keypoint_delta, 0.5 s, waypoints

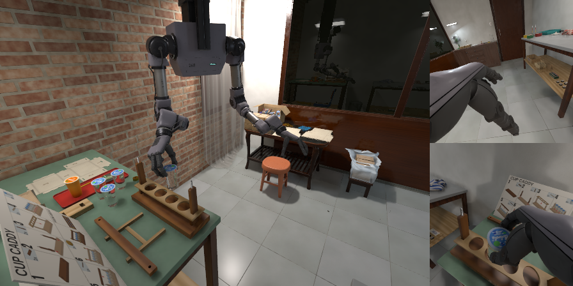R -187 393 640, 32 91 -28, -47 -10 -88, 49, tips 15 13 124, 23 78 125, 5 76 125, -12 42 56, -28 39 51. L 418 505 960, 0 87 -49, -89 23 40, 96, tips 15 12 123, 26 -105 124, 5 -106 125, -16 -106 122, -40 -102 103. Base. Camera 1380, -1 40 91, 100 3 0

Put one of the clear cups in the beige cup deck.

R500500500493498486507501513t503512499i499493499m500495499r500501500l500501500 L500500500 B541535445
